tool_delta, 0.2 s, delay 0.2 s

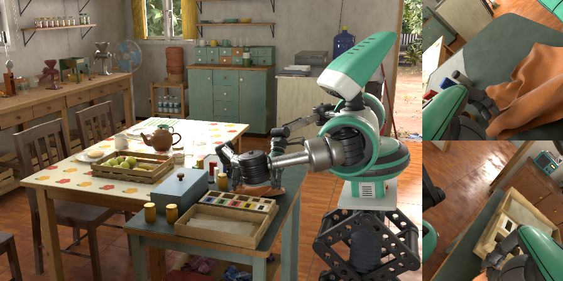R 255 710 1672, -1 100 1, -34 1 -94, 0, tips 11 44 122, 23 50 126, 6 60 123, -10 43 56, -22 42 51. L 94 735 1745, 1 100 0, -36 0 -93, 41, tips 14 -19 125, 24 -75 126, 6 -75 125, -10 -40 66, -22 -39 59. Base. Camera 1594, -1 29 96, 100 2 0

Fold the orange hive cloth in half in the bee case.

R499500499t506516492i497486494m500496498r500500500l500500500 L500497506500500500504t501501500m500500500r500500500l500500499 B500500500
